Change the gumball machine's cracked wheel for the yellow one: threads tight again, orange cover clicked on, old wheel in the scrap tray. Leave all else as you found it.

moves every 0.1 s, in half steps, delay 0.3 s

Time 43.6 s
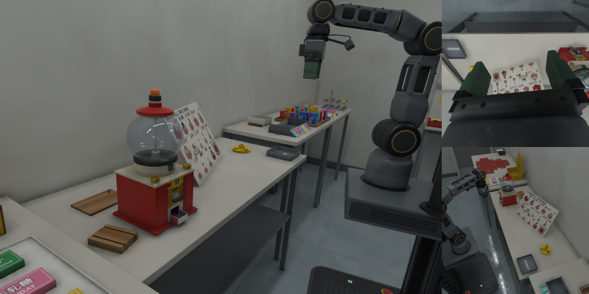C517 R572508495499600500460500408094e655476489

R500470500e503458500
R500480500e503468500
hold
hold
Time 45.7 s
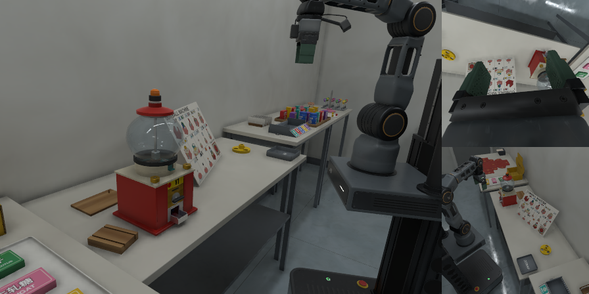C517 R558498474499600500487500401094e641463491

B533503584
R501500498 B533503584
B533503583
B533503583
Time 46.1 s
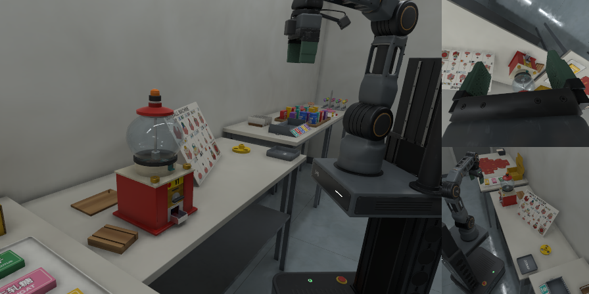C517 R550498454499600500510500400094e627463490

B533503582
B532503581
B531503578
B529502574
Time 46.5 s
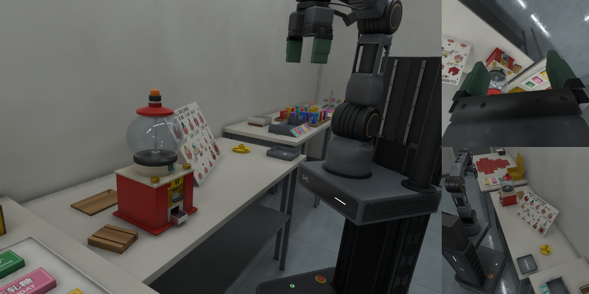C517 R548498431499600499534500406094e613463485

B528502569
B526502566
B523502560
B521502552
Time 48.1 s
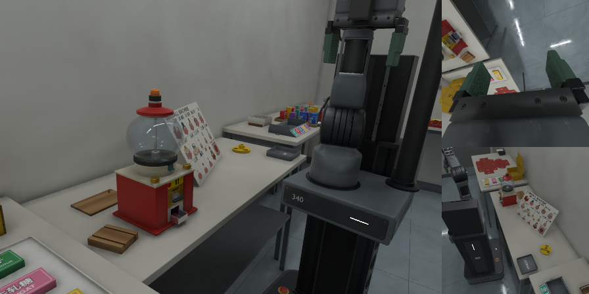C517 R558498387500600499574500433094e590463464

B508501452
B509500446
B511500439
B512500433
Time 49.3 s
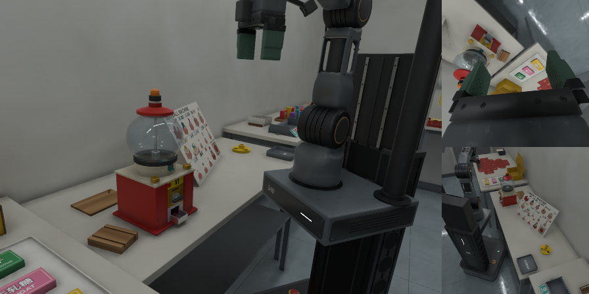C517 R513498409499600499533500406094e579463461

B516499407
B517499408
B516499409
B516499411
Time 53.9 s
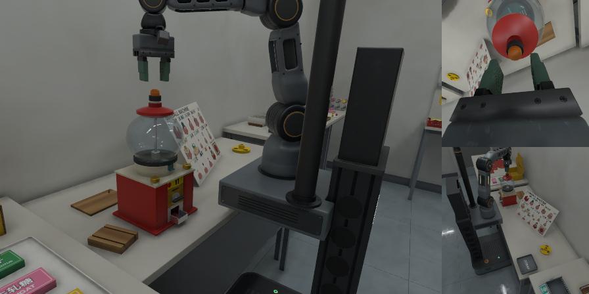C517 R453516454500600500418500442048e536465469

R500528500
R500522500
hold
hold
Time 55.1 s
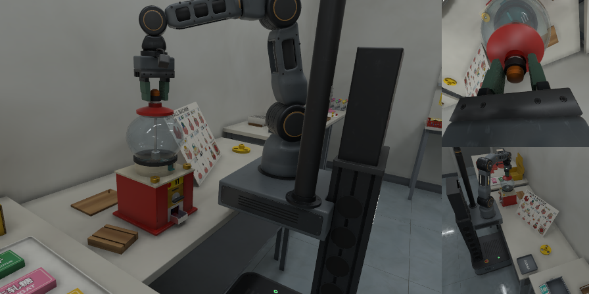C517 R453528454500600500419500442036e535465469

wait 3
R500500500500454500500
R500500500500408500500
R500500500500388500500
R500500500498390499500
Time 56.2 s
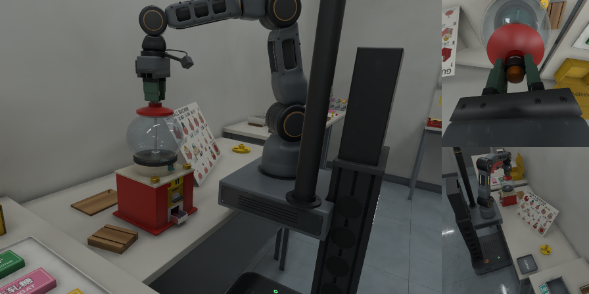C517 R453528454500600500487500401031e535465469

R500500500498388499500
R500500500498390499500
R500500500500388497500
R500500500500388497500
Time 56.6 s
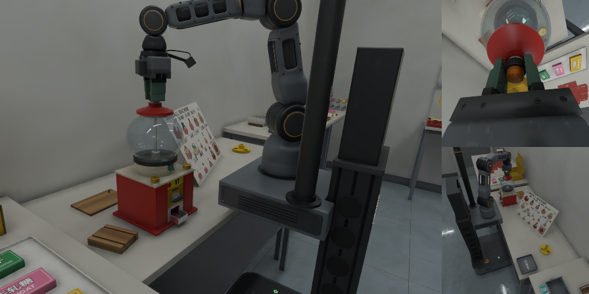C517 R453528454499600500564501423031e535465469

R500500500500388497500
R500500500500388497500
R500500500500388497500
R500500500500388497500
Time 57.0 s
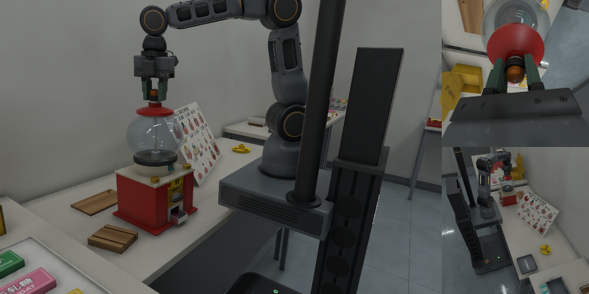C517 R453528454499600500600501493031e535465469

R500500500500388497500
R500500500500388497500
R500500500500388497500
R500500500500396497500
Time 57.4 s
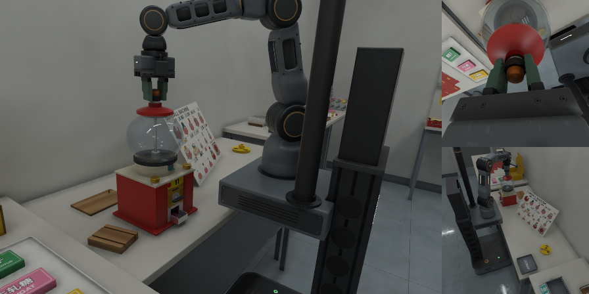C517 R453528454499600500574501568031e535465469

R500500500501432498500
hold
hold
hold
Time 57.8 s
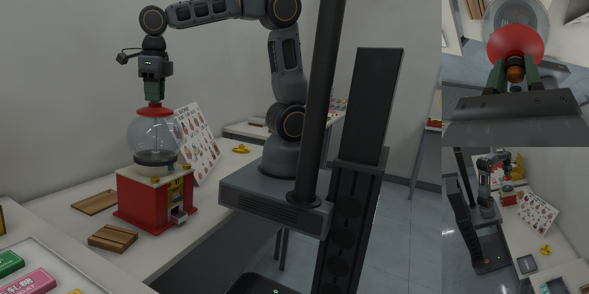C517 R453528454500600500507501600031e535465469

R500500500501500498513
hold
hold
hold
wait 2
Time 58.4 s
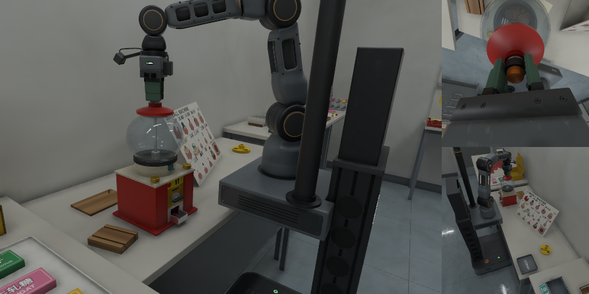C517 R453528454500600500502500600033e535465469

R502500501500524500500
R502500501500566500500
R500500500500594500500
R500500500502606501500
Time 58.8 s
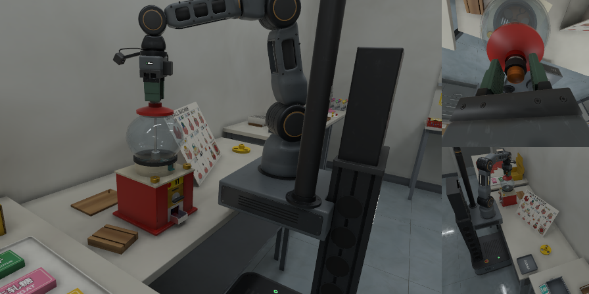C517 R453528454500600500502500600044e535465469

R500500500502608501500
R500500500500608500500
R500500500500608500500
R500500500501606498500
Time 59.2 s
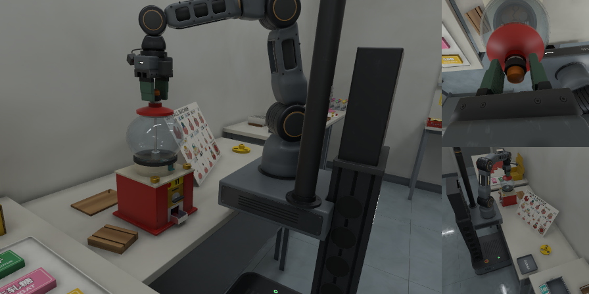C517 R453528454500600500558500582044e535465469

R500500500503608500500
R500500500502606501500
R500500500502608501500
R500500500500606500500
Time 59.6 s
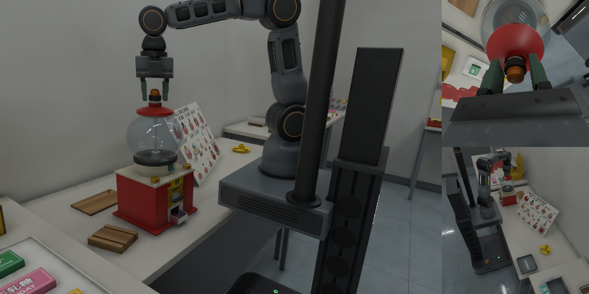C517 R453528454500600500599500517044e535465469

R500500500500608500500
R500500500500608500500
R500500500502608501500
R500500500502608501500
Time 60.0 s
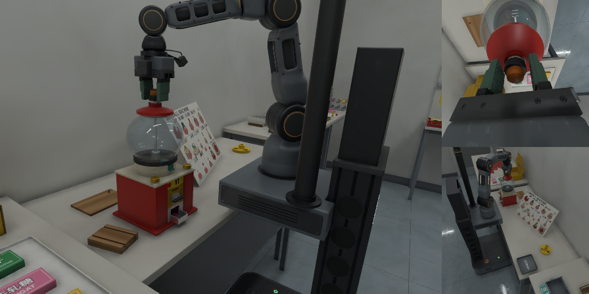C517 R453528454500600500582500443044e535465469

R500500500500608500500
R500498500500608500500
R499500502500606500500
R500500500500606500500
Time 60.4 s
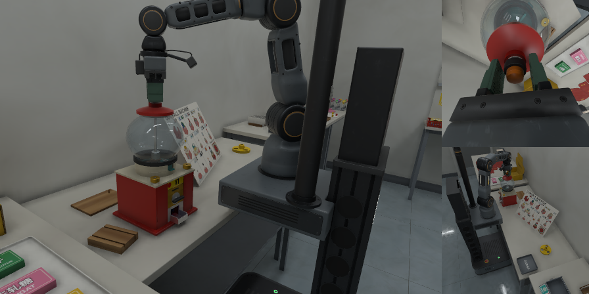C517 R453528454500600500518500402044e535465469

R502500501500608500500
R500500500503608500500
R500500500503608500500
R500500500500606500500
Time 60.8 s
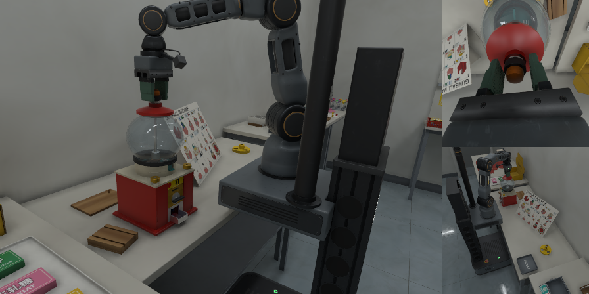C517 R453528454500600500443500418044e535465469

R502500501500608500500
R500500500502606501500
R500500500502608501500
R500500500500608500500
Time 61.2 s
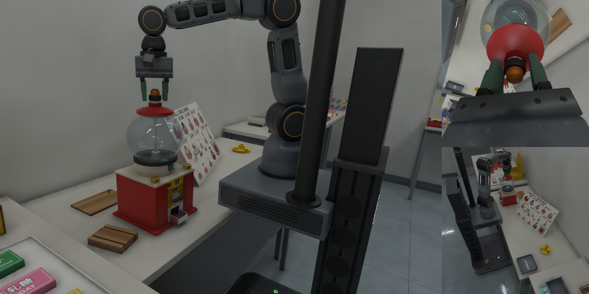C517 R453528454500600500402500482044e535465469

R500500500500606500500
R500500500502606501500
R500500500502584501500
R500498500500542500500
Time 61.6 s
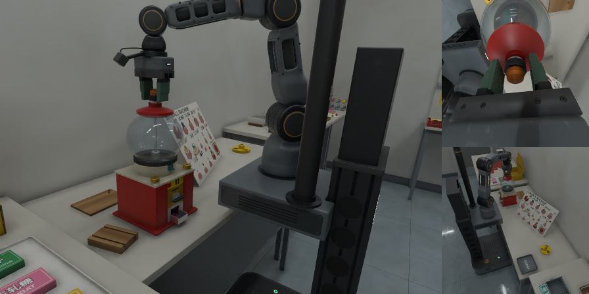C517 R453528454500600500418500557044e535465469

hold
hold
R502500501500500500500
hold
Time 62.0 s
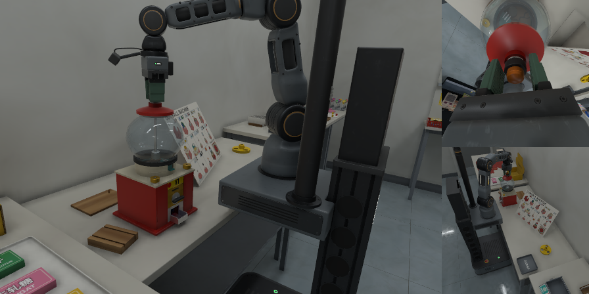C517 R453528454500600500462500592044e535465469

hold
R500500500500500500460
R500500500500500500460
R500500500500500500460
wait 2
R500500500500500500465
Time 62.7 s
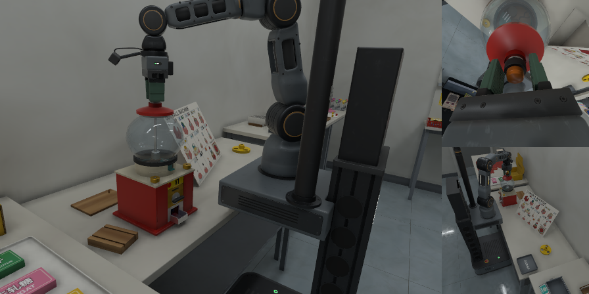C517 R453528454500600500462500592044e535465469

hold
hold
R500500500500474500500
R500500500500430500500
R500500500500398500500
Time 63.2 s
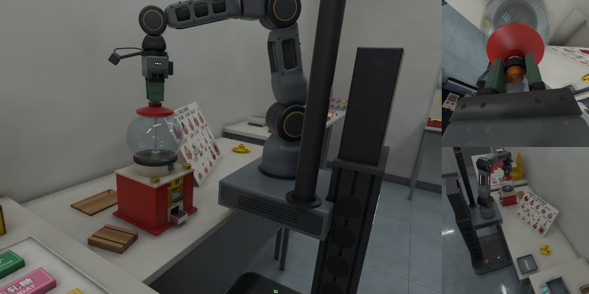C517 R453528454500600500462500592033e535465469

R500500500498386499500
R500500500498386499500
R500500500498386499500
R500500500498384499500
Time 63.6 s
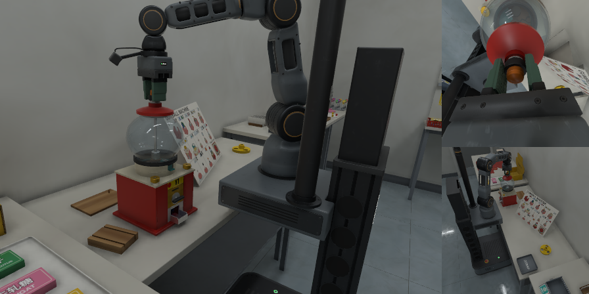C517 R453528454500600500427500568033e535465469

R500500500498384499500
R500500500498384499500
R500500500498386499500
R500500500498386496500
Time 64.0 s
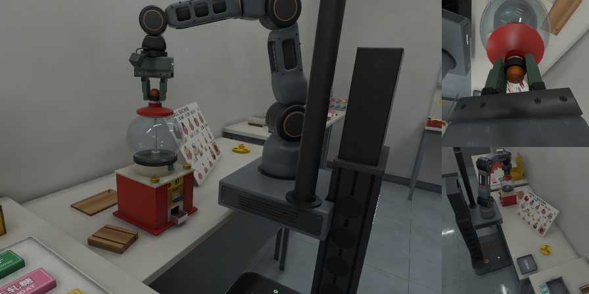C517 R453528454500600500400500492033e535465469

R500500500500384497500
R500500500500386497500
R500500500498384499500
R500500500498384499500
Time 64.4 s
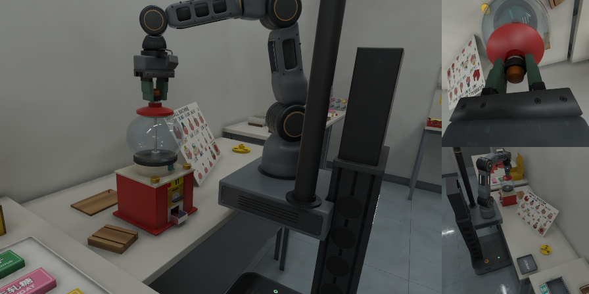C517 R453528454499600500440500420033e535465469

R500502500498384499500
R500502500498386499500
R500502500498386499500
R500502500500386497500
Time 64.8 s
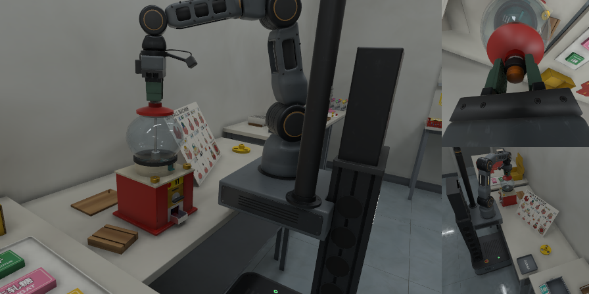C517 R453528454500600500519500402033e535465469

R500502500500386497500
R500502500500386497500
R500502500498386499500
R500502500500384497500
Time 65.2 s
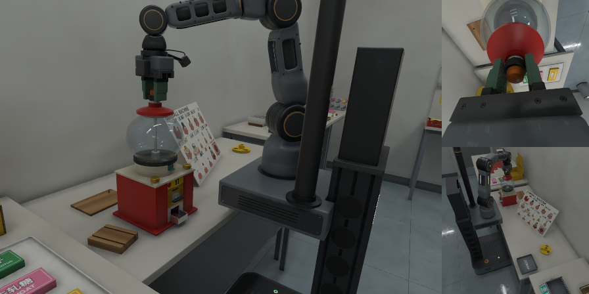C517 R453528454499600500586501448033e535465469

R500502500500384497500
R500502500500384497500
R500502500500384497500
R500502500500384497500
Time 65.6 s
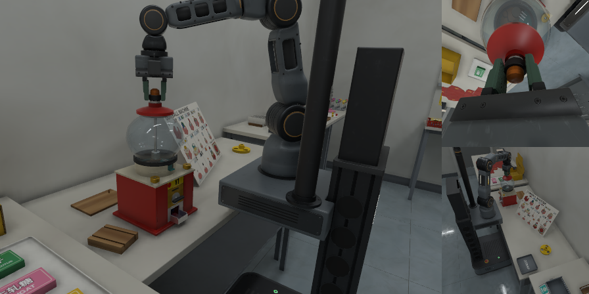C517 R453528454499600500596501529033e535465469

R500502500500384497500
R500502500500410497500
R500502500500454497500
hold
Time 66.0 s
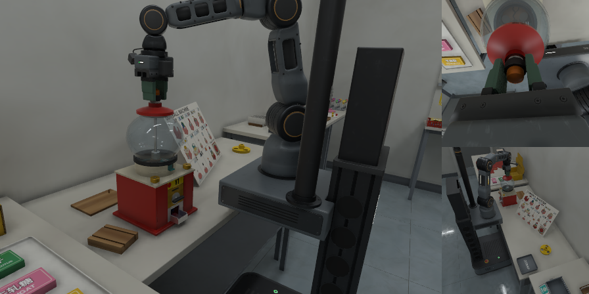C517 R453528454499600500542500591033e535465469

hold
R500502500500502500511
hold
hold
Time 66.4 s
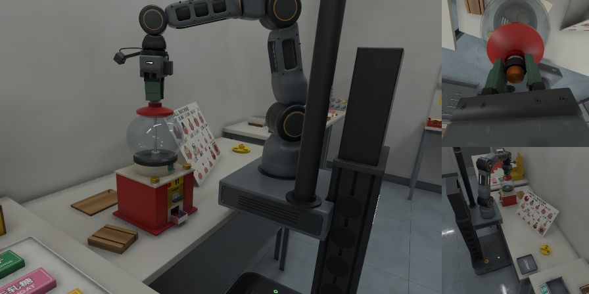C517 R453527454500600500502500600033e535465469

R500502500501500498500
hold
hold
R500500500500508500500
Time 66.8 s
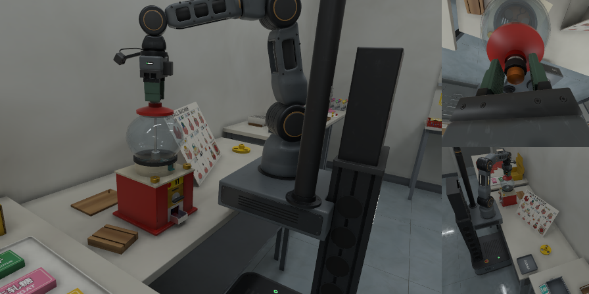C517 R453528454500600500503500600044e535465469

R500500500500544500500
R500500500500582500500
R499500502500602500500
R499500502502606501500
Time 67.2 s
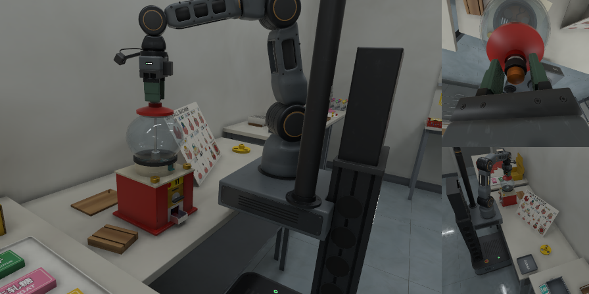C517 R453528454500600500508500600044e535465469

R500500500502608501500
R501500498502608501500
R500500500500608500500
R500500500500608500500
